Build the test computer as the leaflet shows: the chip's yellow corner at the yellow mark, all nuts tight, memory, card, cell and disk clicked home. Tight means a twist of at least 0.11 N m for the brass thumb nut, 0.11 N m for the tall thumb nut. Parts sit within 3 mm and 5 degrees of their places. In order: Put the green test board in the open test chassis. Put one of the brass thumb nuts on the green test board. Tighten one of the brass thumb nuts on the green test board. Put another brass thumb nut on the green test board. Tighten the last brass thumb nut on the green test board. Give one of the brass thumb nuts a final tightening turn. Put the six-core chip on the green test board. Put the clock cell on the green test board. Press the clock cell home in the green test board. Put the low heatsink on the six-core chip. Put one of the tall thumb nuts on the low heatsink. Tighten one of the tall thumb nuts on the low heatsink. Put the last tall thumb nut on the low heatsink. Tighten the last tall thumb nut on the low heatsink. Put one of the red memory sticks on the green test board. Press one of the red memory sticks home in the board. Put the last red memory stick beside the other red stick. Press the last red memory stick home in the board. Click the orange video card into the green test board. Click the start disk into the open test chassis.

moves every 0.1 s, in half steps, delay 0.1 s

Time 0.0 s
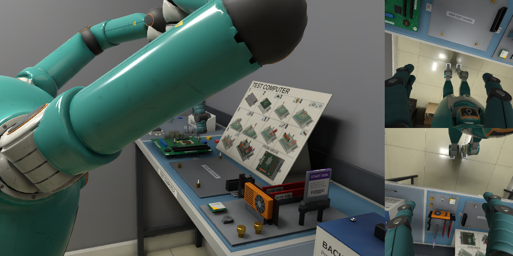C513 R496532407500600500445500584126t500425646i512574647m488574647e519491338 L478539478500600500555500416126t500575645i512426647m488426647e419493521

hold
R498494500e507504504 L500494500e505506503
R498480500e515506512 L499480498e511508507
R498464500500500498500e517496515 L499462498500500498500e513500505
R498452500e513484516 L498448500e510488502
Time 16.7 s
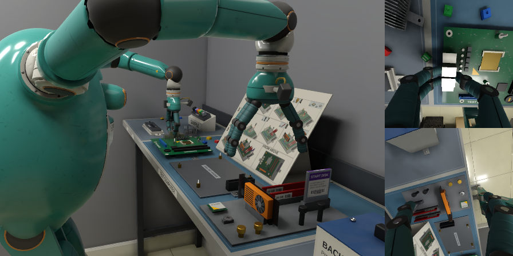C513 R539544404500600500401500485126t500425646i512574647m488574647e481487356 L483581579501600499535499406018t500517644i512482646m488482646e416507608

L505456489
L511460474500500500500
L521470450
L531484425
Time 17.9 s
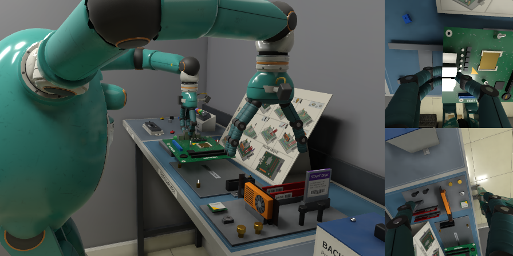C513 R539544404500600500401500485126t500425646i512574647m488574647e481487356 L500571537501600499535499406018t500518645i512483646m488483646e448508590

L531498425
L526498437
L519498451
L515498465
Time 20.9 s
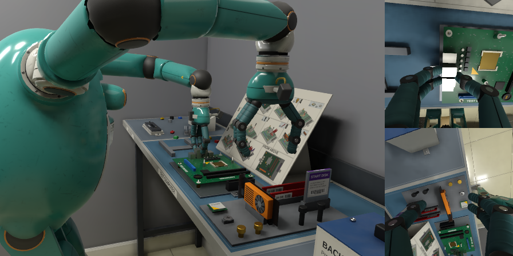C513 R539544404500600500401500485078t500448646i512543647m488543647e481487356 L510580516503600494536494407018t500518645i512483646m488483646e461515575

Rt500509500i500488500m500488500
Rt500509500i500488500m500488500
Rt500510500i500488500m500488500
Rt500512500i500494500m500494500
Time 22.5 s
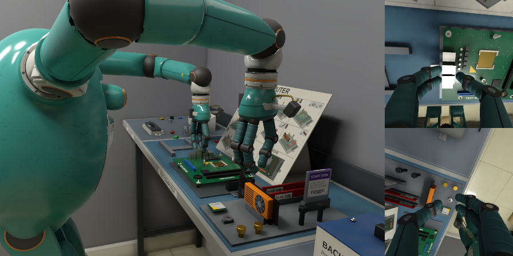C513 R533552402500600501432501427024t500479646i512520647m488520647e477487353 L510576516503600494536493407029t500523645i512478646m488478646e461513575

R479552493500430500500 L498438508500498500500t500519500
R485568494500444500500 L499438520500492502500t500511500i500488500
R491576496500464500500 L497448543500484502500
R494568499 L495466571501474502500
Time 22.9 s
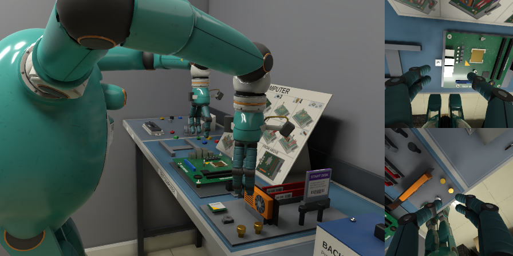C513 R529564401501600501478501403024t500479646i512520647m488520647e474488351 L510563518503600494538493408072t500545645i512456647m488456647e460506577

R498552500 L492482589501468502500
R500538500500500500500 L490494597501466504500m500499500
R500522500 L490500597501466504500
R500510500 L492500597501466502500
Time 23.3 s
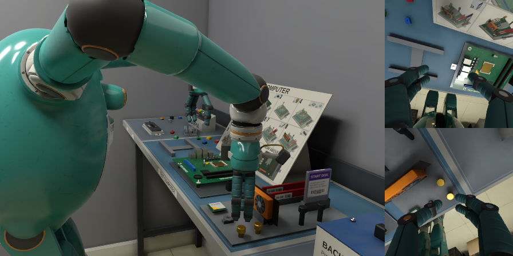C513 R528577400500600501484501401025t500479646i512520647m488520647e477491351 L508558536502600495558495419075t500547645i512454647m488455647e451503587

L492500597501466502500
L490500597503464503500
R500500500 L490500597503466503500
L490500597501466502500e461488525
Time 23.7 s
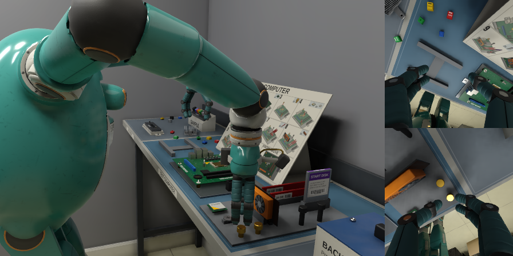C513 R528578400500600502484502401025t500479646i512520647m488520647e477491352 L506558557501600497578497437075t500547645i512454646m488454647e441503596

L490502597501466502500
L492500597503464503500
L490500597503464503500
L490500597502466500500
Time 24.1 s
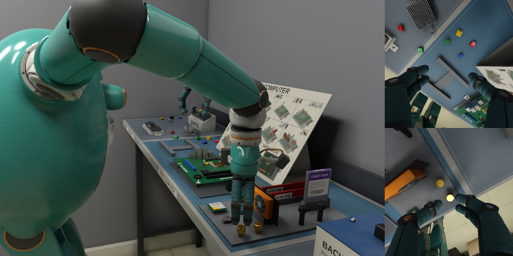C513 R528578400500600502484502401025t500479646i512520647m488520647e477491352 L504558579500600498592499460075t500547645i512454646m488454647e433501601

L492500597502466500500
L492500599504464501500
L491508593504466501500
L492518582504470501500
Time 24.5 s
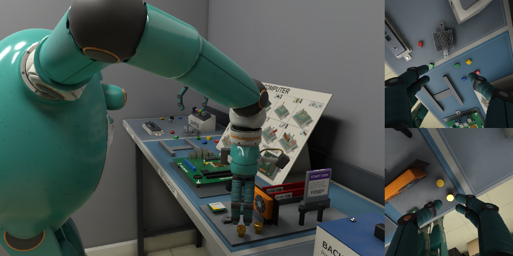C513 R528578400500600502484502401025t500479646i512520647m488520647e477491352 L501558601500600499599500486075t500547645i512454646m488454647e428501603

L493532560502478500500
L497546528502490500500
L500546506
L500534500
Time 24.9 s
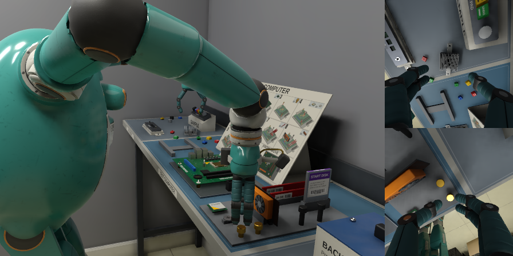C513 R528578400500600501484502401025t500479646i512520647m488520647e477491352 L500565614499600500600501503075t500547645i512454646m488454647e427504604

L500520500
L500510500
hold
L500502498
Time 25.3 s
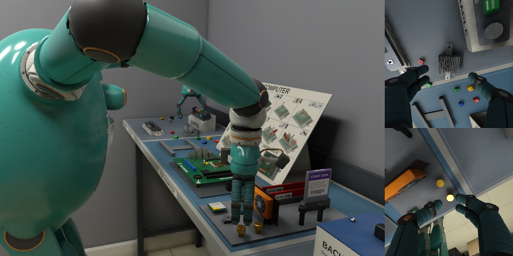C513 R528578400500600502484502401025t500479646i512520647m488520647e477491352 L500570614499600501600501503075t500547645i512454646m488454647e428506604

hold
L500500500
hold
hold
R500512500
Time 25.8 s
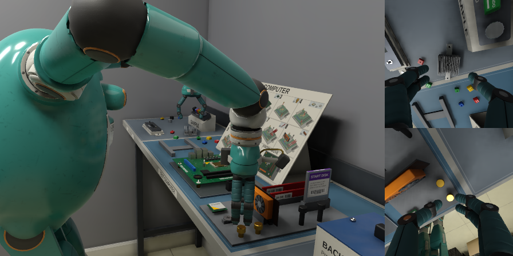C513 R528578400500600502484502401025t500479646i512520647m488520647e477491352 L500570614499600501600501503075t500547645i512454646m488454647e428507604

R500522500
R500526500502500500500
R500524500
R500522500
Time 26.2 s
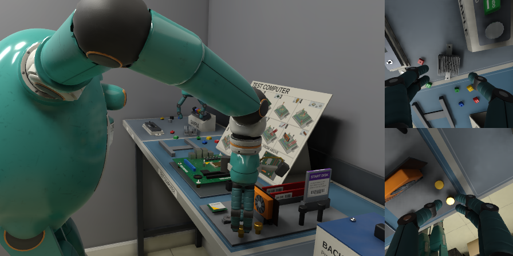C513 R528582400500600502484502401025t500479646i512520647m488520647e478493352 L500570614499600501600501503075t500547645i512454646m488454647e428507604

R500518500
hold
hold
R500500500
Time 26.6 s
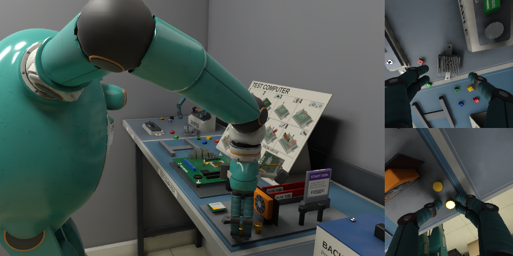C513 R528585400500600502484502401025t500479646i512520647m488520647e479494352 L500570614499600501600501503075t500547645i512454646m488454647e428507604

hold
Rt500505500i500496500m500496500
Rt500506500i500495500m500495500
Rt500506500i500495500m500495500
Rt500506500i500495500m500495500
Rt500506500i500495500m500495500
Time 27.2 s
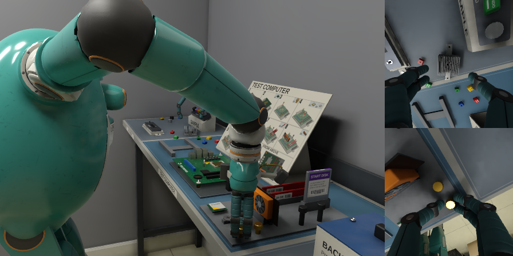C513 R528586400500600502484502401015t500484646i512516647m488516647e479494352 L500570614499600501600501503075t500547645i512454646m488454647e428506604

Rt500506500i500497500m500495500
Rt500500499i500500499m500494500
Rt500506497i500495498m500496498
Rt500510495i500491496m500493496
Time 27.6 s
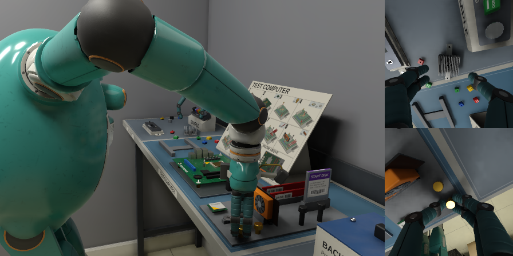C513 R528585400500600502484502401010t500487647i512515647m488513648e479494352 L500570614499600501600501503075t500547645i512454646m488454647e428506604

Rt500511496i500491497
hold
Rm500494498
hold
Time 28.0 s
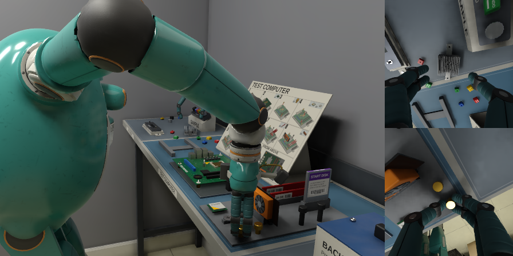C513 R528586400500600502484502401008t500488645i512514647m488512646e479494352 L500570614499600501600501503075t500547645i512454646m488454647e428507604

hold
R500484500
R500466502500498500500
R497456514500486500500
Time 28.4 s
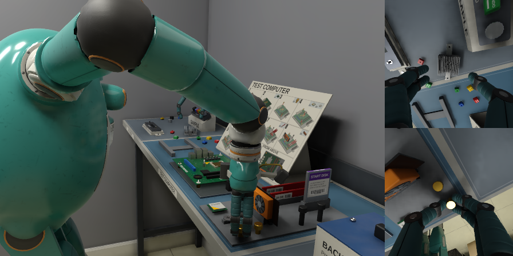C513 R528584400500600502484502401008t500488645i512514647m488512647e479494352 L500570614499600501600501503075t500547645i512454646m488454647e428507604

R490458531500470500500
R482472553500448500500e514496512
R476488572500430500500e529504518
R474496580500422500500e539514524
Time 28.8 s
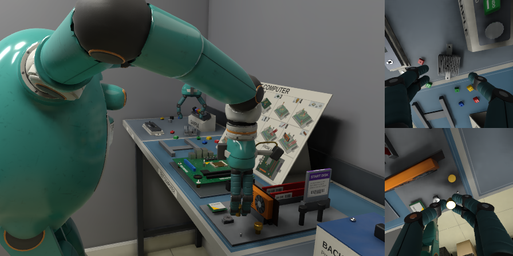C513 R526576407500600502507502400008t500488645i512514647m488512647e479492353 L500570614499600501600501503075t500547645i512454646m488454647e428506603

R472500578500422500500e541516527
R472498578500422498500
R474494578500424498500
R472500578500422500500
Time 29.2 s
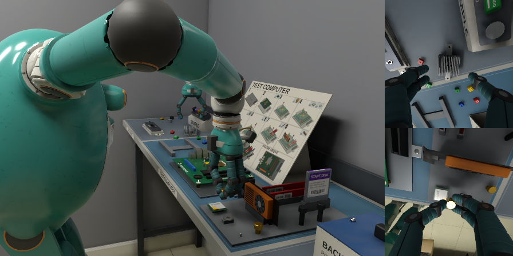C513 R520575424500600502562502422008t500488645i512514647m488512647e488495358 L500570614499600501600501503075t500547645i512454646m488454647e428506604

R474500580500422498500
R474498578500422498500
R472498578500422500500
R473498574500428498500e543512560
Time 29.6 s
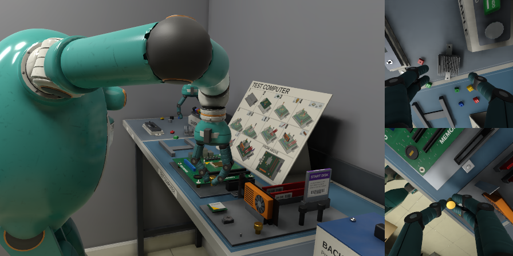C513 R513575441500600502596501471008t500488645i512514647m488512647e499500368 L500570614499600501600501503075t500547645i512454646m488454647e428507604

R477500568500434498500
R481500557500442500500
R484504546500454500500
R489508526502474500500
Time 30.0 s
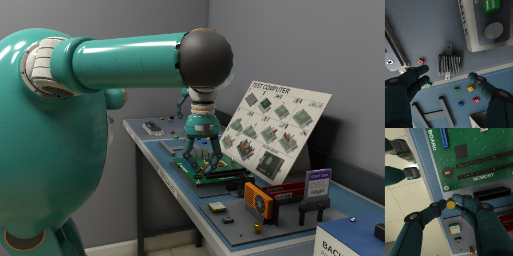C513 R508575456500600502598500522008t500488645i512514647m488512647e507503381 L500570614499600501600501503075t500547645i512454646m488454647e428506603

R495512511502488500500
R499510504
R500504500
R500502500
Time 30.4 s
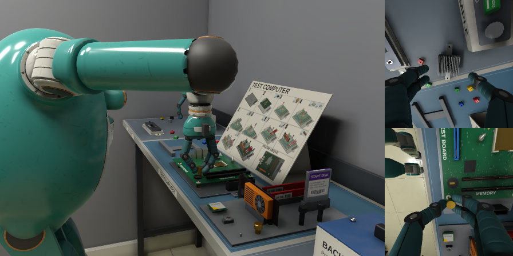C513 R507577460500600503594499535008t500488645i512514647m488512647e509505385 L500570614499600501600501503075t500547645i512454646m488454647e428506603

R500500500498500500500
R500500500
hold
hold
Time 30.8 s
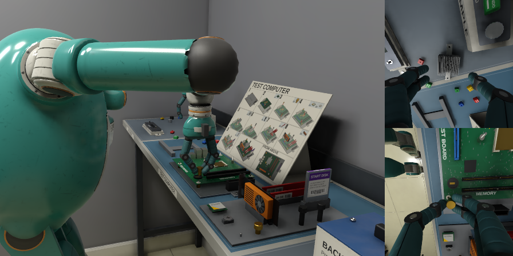C513 R507577460500600502594499535008t500488645i512514647m488512647e509505385 L500570614499600501600501503075t500547645i512454646m488454647e428506603

R499506498498500500500
R495514497496500501500
R497514497
R499512498
R498512500
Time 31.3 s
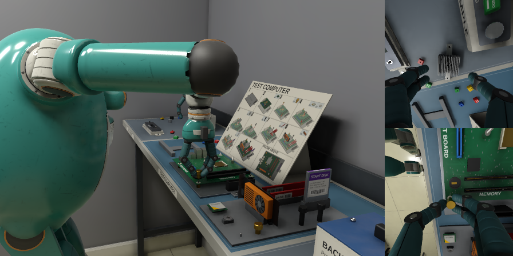C513 R506579460499600500594501535008t500488645i512514647m488512647e510506386 L500570614499600501600501503075t500547645i512454646m488454647e428506603

R498512500
Ri500491497m500492497
Rt500510496i500490497m500491497
Rt500511495i500489496m500490496
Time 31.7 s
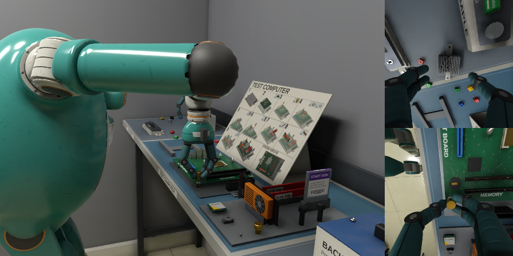C513 R506580460500600500594500535007t500489645i512514647m488512646e510507386 L500570614499600501600501503075t500547645i512454646m488454647e428506603

Rt500512495i500488496
R499508498498506500500
R498508500498542500500
R498508500500582500500
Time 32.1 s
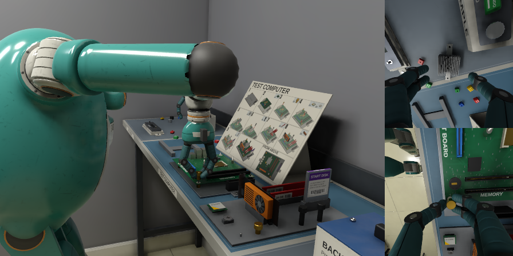C513 R506580460500600500594500534007t500489645i512514647m488512646e510507386 L500570614499600501600501503075t500547645i512454646m488454647e428507603

R500508500500602500500e500504500
R500506500500606500500e501500502
R501498502500604498500
R501498502500604498500
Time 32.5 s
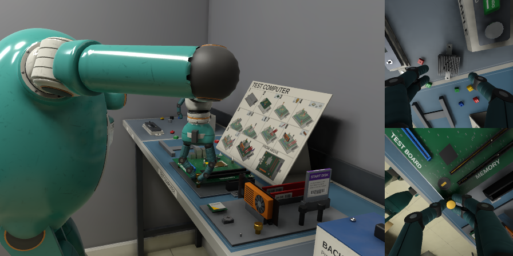C513 R506581460500600499594500465007t500489645i512514647m488511646e510508387 L500570614499600501600501503075t500547645i512454646m488454647e428506603

R501498502500602498500
R502498500500602500500t500511495i500490496m500493497
R502498500500604500500t500512495i500489496m500492497e500500500
R502498500500604498500
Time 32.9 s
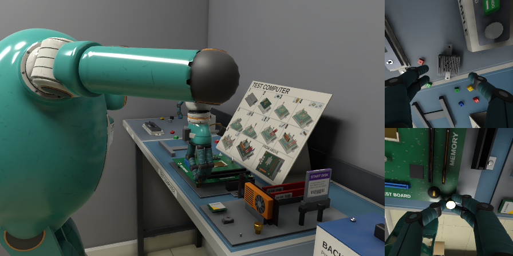C513 R506581460499600500532500405007t500488645i512513647m488511646e510510387 L500570614499600501600501503075t500547645i512454646m488454647e428506604

R500498498500604498500
R500498498500604500500
R500498498500604500500e499500498
R499498498500604500500
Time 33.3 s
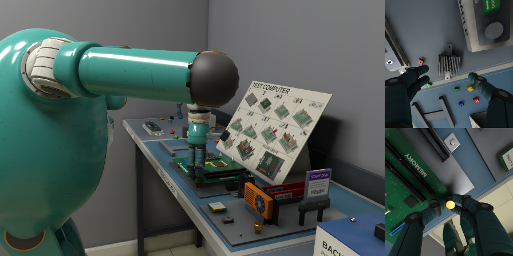C513 R507581460500600500464500407007t500488646i512513647m488511646e510511386 L500570614499600501600501503075t500547645i512454646m488454647e428506603

R499498498500604500500
R499498498500602500500
R497498497500604500500
R497498497500602500500e499500498
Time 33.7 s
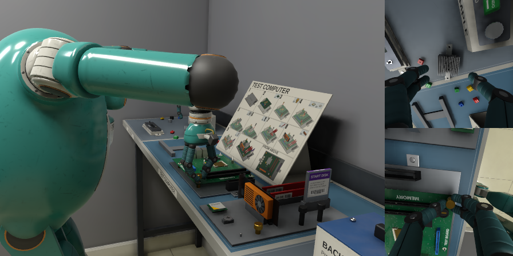C513 R507581460500600500408500460007t500488646i512513647m488510646e510512386 L500570614499600501600501503075t500547645i512454646m488454647e428506603

R497498497500604500500
R495498497500604500500
R495498497500602500500
R494498499500604500500e500500498
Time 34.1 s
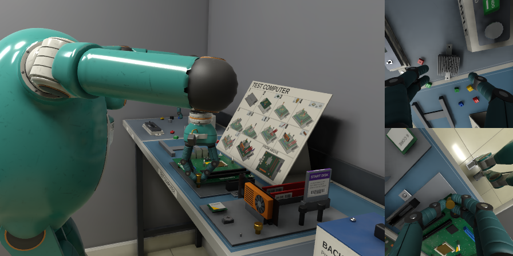C513 R507581460500600500411500545007t500488646i512512647m488510646e509514385 L500570614499600501600501503075t500547645i512454646m488454647e428506603

R492498498500604500500
R492498498500596500500
R494498500502560500500
R494498500t500514493m500493497
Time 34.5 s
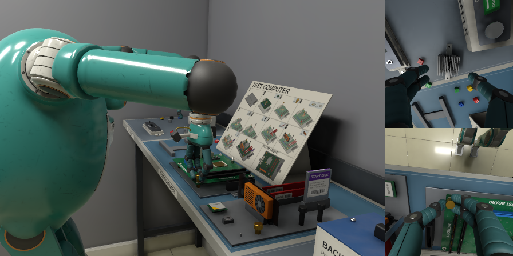C513 R507581459500600499458501591007t500488646i512512647m488510646e509514385 L500570614499600501600501503075t500547645i512454646m488454647e428506603

hold
hold
R493498502500496502500t500507497i500495498m500497499
R493498502500488502500t500500501i500499500m500499500
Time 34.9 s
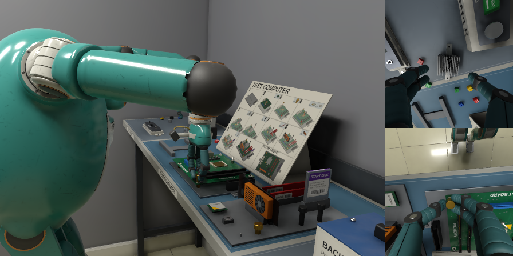C513 R507581459500600500467500594007t500488646i512513647m488510646e509515384 L500570614499600501600501503075t500547645i512454646m488454647e428506603

R496498501500474500500t500499500i500502500m500502500
R496498501500456500500t500498500i500503500m500503500
R496500501500428502500t500497499i500504500m500504500
R498500501500406502500t500494499i500505500m500506500e503490503
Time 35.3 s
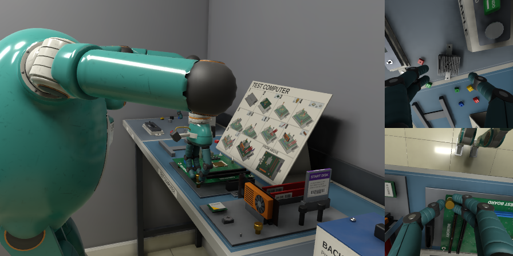C513 R507581459500600500444500583013t500484647i512515647m488513646e509514385 L500570614499600501600501503075t500547645i512454646m488454647e428506603

R501500502500396500500i500503500m500506500
R501500502500394500500m500504500
R501498502500396502500t500499500m500501500
R500500502500398502500t500501500
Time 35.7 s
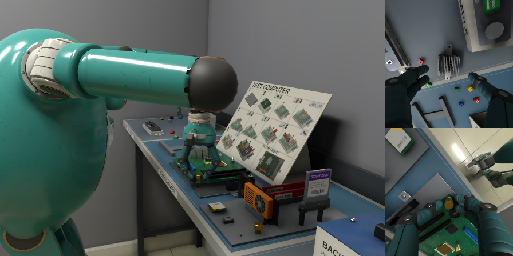C513 R507581460500600500402500519022t500479646i512518647m488519647e509513385 L500570614499600501600501503075t500547645i512454646m488454647e428507604

R500500502500396500500e501490502
R500500502500396500500
R500500502500396502500
R498500501500396502500
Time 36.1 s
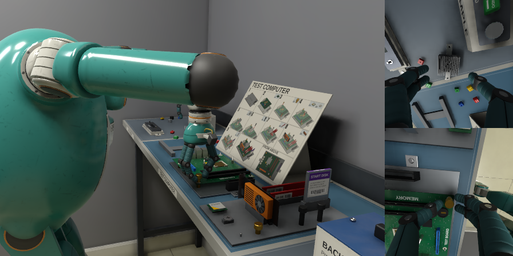C513 R507581460500600500417499444021t500480646i512518647m488518646e510511386 L500570614499600501600501503075t500547645i512454646m488454647e428506604

R498500500500396500500
R500500500500396500500
R500500500500396500500e501490502
R498500501500396502500
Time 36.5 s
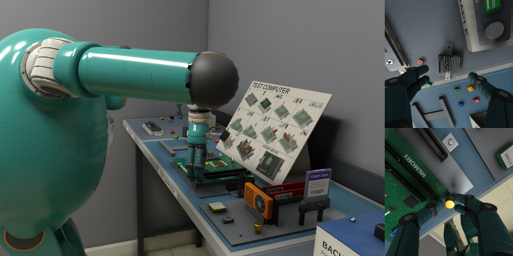C513 R506581460500600500482500402021t500480646i512518647m488518646e510511386 L500570614499600501600501503075t500547645i512454646m488454647e428507604

R498500500500396502500
R498500500500396500500
R498500500500396500500
R499500498500396502500e498490500
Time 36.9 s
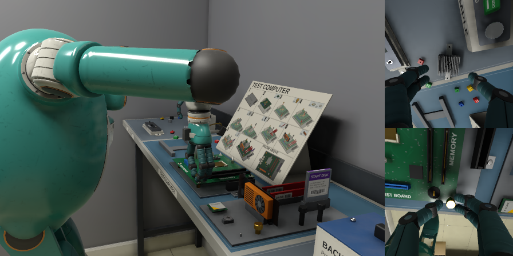C513 R506581460500600500557500418021t500480646i512518647m488518646e510510387 L500570614499600501600501503075t500547645i512454646m488454647e428507604

R499500498500396502500
R500498498500398500500
R499502498500398502500
R500500498500396502500
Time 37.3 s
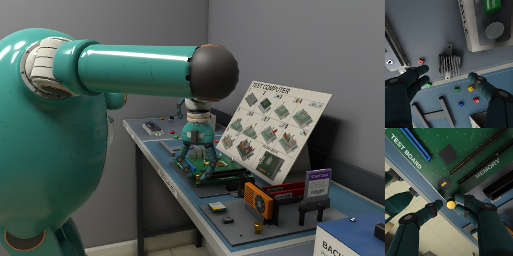C513 R505581460499600499600501493021t500480646i512518647m488518646e510508386 L500570614499600501600501503075t500547645i512454646m488454647e428506603

R500498498500396500500e500490500
R500500498500394500500
R502500499500396502500
R502500499500396502500
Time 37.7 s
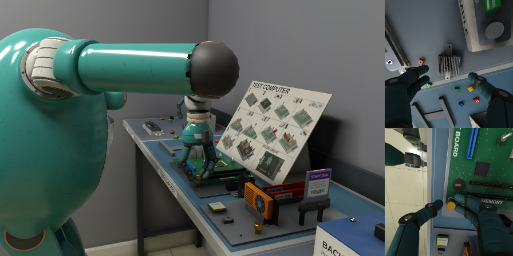C513 R506581459500600500581500559021t500480646i512518647m488518646e510507386 L500570614499600501600501503075t500547645i512454646m488454647e428506603

R502500499500396502500
R500500498500404500500e500492500
R500500500500440500500
R500500502500480500500
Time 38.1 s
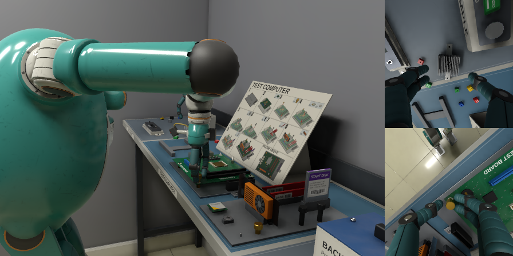C513 R506581459500600500522500598021t500480646i512518647m488518646e510506386 L500570614499600501600501503075t500547645i512454646m488454647e428506603

hold
R500500500500500500500
hold
Rt500504500i500495500m500496500
Rt500505500i500494500m500495500
Rt500505500i500494500
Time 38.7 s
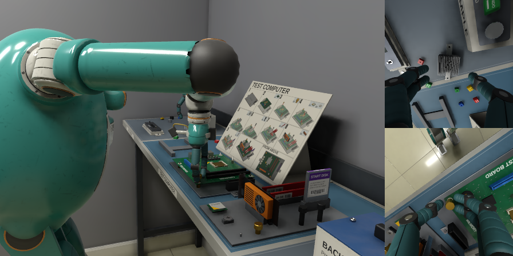C513 R506581459500600500518500598017t500482646i512516647m488517647e510506386 L500570614499600501600501503075t500547645i512454646m488454647e428506604

Rt500505500i500494500m500495500
Rt500505500i500494500m500499500
Rt500500499i500494500
Rt500503499i500497499m500497499
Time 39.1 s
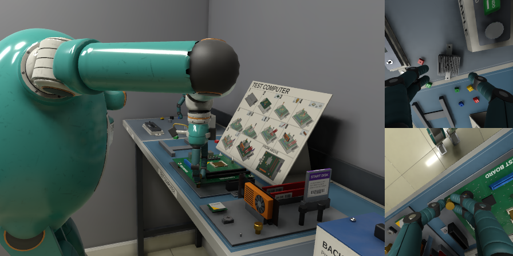C513 R506581459500600500518500598010t500486646i512510648m488515647e510506386 L500570614499600501600501503075t500547645i512454646m488454647e428506604

Rt500508497i500495497m500493498
R500500500500508500500t500511496i500493496m500491497
R500500500500546500500
R500500500500586500500m500491497
R500498502500604500500
